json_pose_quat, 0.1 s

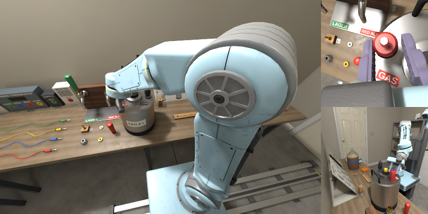R 482 305 290, 71 32 -63, 41 -91 0, 33. Camera 18 170 633, 67 -13 -73, -19 -98 0
{"arm": {"position": [0.482, 0.305, 0.290], "rotation": [0.089, -0.882, -0.189, -0.423], "gripper": 0.033}}

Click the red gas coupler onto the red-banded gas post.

{"arm": {"position": [0.482, 0.305, 0.291], "rotation": [0.088, -0.882, -0.188, -0.422], "gripper": 0.041}}
